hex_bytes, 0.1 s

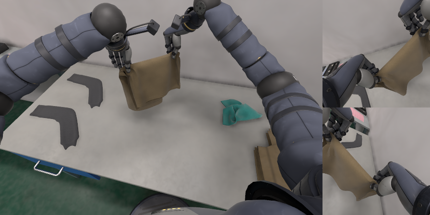R 42 323 537, -1 100 2, -69 -2 72, 2, tips 19 32 125, 21 50 126, 4 49 126, -13 47 122, -28 49 109. L -125 320 444, 0 100 3, 24 3 -97, 1, tips 14 -34 124, 21 -50 125, 3 -50 127, -13 -47 122, -27 -49 110. Base. Head -12 52. Camera 1458, 0 79 62, 100 0 0

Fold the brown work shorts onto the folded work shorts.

80C8B47FE7F68067BCFFF8008008008008008008008008008008008008008008007AC79E7FC7FC8077C5FFF800800800800800800800800800800800800800800800800800800800800
